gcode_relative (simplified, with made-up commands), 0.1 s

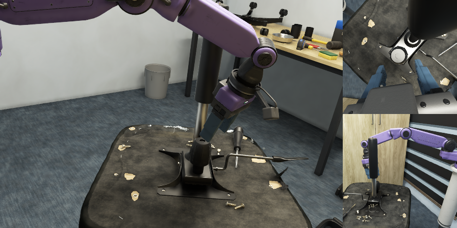R 600 126 879, -30 17 -94, 50 87 0, 61. Camera 580 -610 1247, -11 90 -42, 98 16 10

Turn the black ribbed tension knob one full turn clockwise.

G91 G1 X-3.3 Y1.4 Z-10.1 A0.0 B0.0 C1.2 S61.0
